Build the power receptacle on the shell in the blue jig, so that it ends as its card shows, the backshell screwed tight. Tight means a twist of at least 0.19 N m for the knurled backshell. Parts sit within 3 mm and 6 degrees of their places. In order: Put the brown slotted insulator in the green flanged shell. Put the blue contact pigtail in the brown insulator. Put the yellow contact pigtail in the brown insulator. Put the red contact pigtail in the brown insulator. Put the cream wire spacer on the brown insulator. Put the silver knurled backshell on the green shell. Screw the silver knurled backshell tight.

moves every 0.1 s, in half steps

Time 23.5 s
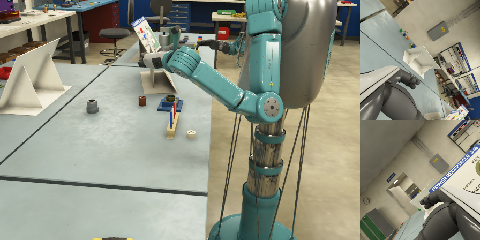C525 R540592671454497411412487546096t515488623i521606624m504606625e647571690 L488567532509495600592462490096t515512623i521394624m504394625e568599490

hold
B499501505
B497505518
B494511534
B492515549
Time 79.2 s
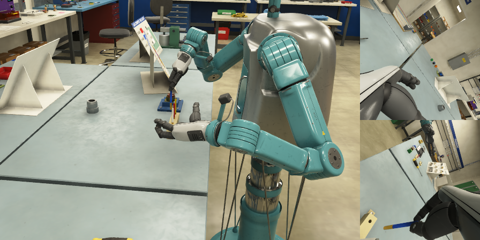C525 R497608569460592501472489405000t515539624i516557626m506544564e541612642 L504596468472495596589462524096t515512623i521394624m504394625e602621452

R495480609500512500500
R495494614500512500500e564486578
R493498614500512500500e573484571
R493500614502512499500e576478570
R494502616502512499500e578472564
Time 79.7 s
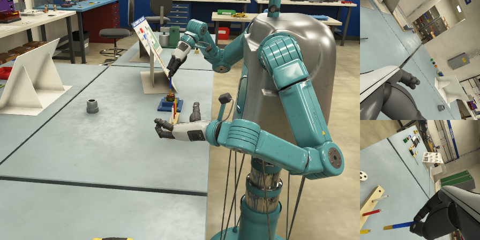C525 R496605598460592505462489408000t515539624i516557626m506544564e557606662 L505596468472495596589462524096t515512623i521394624m504394625e602621452

R496502615502512499500e576472556
R495502614500512500500e574474546
R494506612500512500500e568476536
R493514605502510499500e562484523
R495536582502508499500
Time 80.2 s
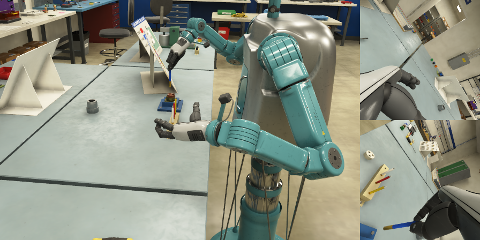C525 R494607627461592509453489412000t515539624i516557626m506544564e576600673 L505596468472495596589462524096t515512623i521394624m504394625e602621452

R498554555500506500500
R500552527
R500538509
R500520500
R499508498502502499500
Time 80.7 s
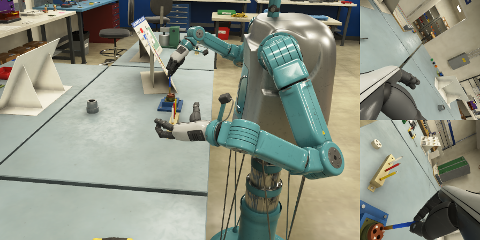C525 R494617635462592510451489414000t515539624i516557626m506544564e584604672 L505596468472495596589462524096t515512623i521394624m504394625e602621452

hold
hold
hold
R502504499
R502508499
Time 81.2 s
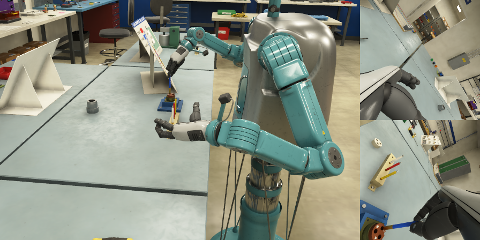C525 R494618635462592511450489414000t515539624i516557626m506544564e584604672 L505596468472495596589462524096t515512623i521394624m504394625e602621452

R500510500
R500510500
R500510500
R500510500
hold
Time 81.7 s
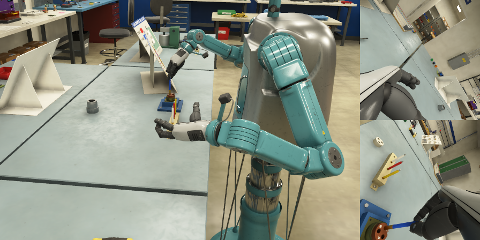C525 R494621635462592511450489414000t515539624i516557626m506544564e585605671 L505596468472495596589462524096t515512623i521394624m504394625e602621452

hold
hold
R500510500
R501518502498500501500
R503526501
R503526501497500504500
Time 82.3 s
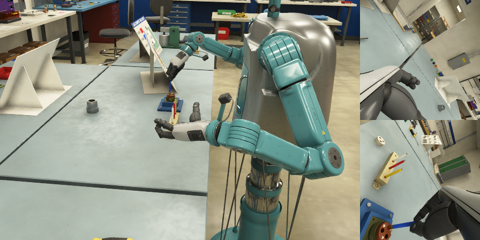C525 R494624635462592510450488414000t515539624i516557626m506544564e586606670 L505596468472495596589462524096t515512623i521394624m504394625e602621452

R500522500
R498514501
R500508500
hold
hold
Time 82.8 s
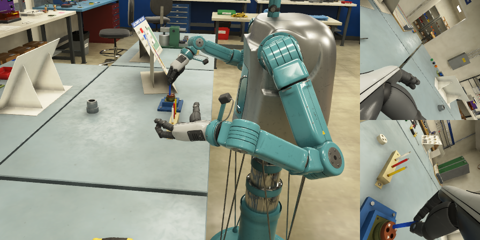C525 R494627635460591509450487414000t515539624i516557626m506544564e588608669 L505596468472495596589462524096t515512623i521394624m504394625e602621452

hold
R500500500500498500500t502506498i501495498
Rt501502500i500498500
R498498501t500499500i500501500
R498496501t500498500i500501500
R500488500500502500500t500498500i500502500
